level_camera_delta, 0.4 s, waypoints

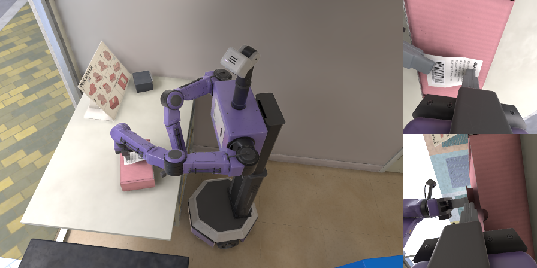R -235 1296 839, -97 7 23, 7 100 2, 0. L -323 1302 840, 1 100 0, -98 1 -18, 0. Base. Camera 1394, 4 79 61, 100 -5 0

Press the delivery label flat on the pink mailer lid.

R524494497500499500513 L500505500500500500501
